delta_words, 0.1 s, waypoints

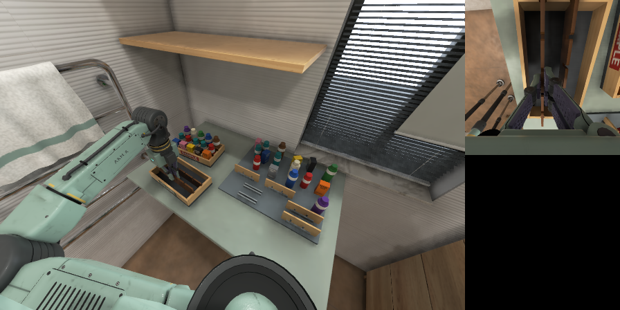R -235 478 386, 0 100 0, 59 1 81, 4. Base. Camera 545, 0 69 72, 100 0 0

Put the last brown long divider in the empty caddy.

R down 11 tipaway 0 close 4 B500501500
